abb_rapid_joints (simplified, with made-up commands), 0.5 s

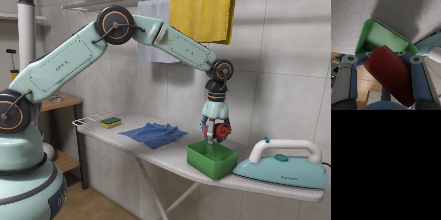R joints -6 39 72 0 63 67, 594 60 987, -1 1 -100, 48 -88 -1, 30, tips 0 -28 145, 18 10 143, -17 10 144. Torso joints 288. Camera 339 -688 1329, 10 95 -29, 99 -11 1
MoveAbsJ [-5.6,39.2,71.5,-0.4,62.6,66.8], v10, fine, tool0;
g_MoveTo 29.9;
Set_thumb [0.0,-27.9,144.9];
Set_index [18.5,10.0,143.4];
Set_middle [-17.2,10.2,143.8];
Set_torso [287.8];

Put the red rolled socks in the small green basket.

MoveAbsJ [-5.8,41.5,75.3,-0.4,56.0,67.6], v100, fine, tool0;
g_MoveTo 15.0;
Set_thumb [0.0,-18.9,142.9];
Set_index [13.4,5.2,141.6];
Set_middle [-10.4,2.9,139.8];
